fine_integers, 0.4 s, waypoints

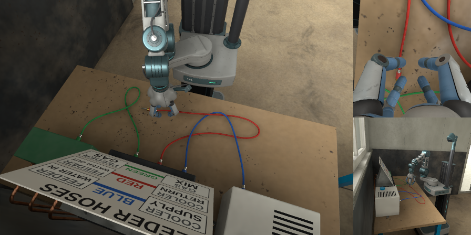R 380 -91 89, 1 -1 -100, 86 -51 1, 44, tips 0 -32 157, 31 0 157, 0 31 158, -32 0 157. Base. Camera 790 71 830, -45 -12 -88, -19 98 -4
38026,-9104,8886,27154,15527,4,4395,0,-3162,15747,3118,0,15722,0,3132,15752,-3156,0,15739,0,0,0

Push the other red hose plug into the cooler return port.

34718,-15057,7932,28712,12748,-19,4414,0,-3156,15750,3193,0,15705,0,3202,15760,-3244,0,15748,19,0,-5
